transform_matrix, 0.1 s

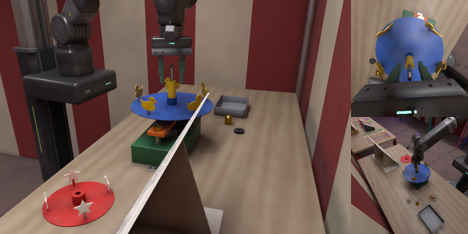R 585 -161 207, 0 0 -100, -87 -49 0, 46. Base. Camera 959 -911 426, -40 83 -38, 90 43 -1
matrix: 0.494 -0.870 -0.002 0.585 -0.870 -0.494 0.003 -0.161 -0.004 0.001 -1.000 0.207; gripper: 0.046
base: 0.000 0.000 0.000

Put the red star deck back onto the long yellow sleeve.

matrix: 0.494 -0.870 -0.002 0.585 -0.870 -0.494 0.003 -0.161 -0.004 0.001 -1.000 0.251
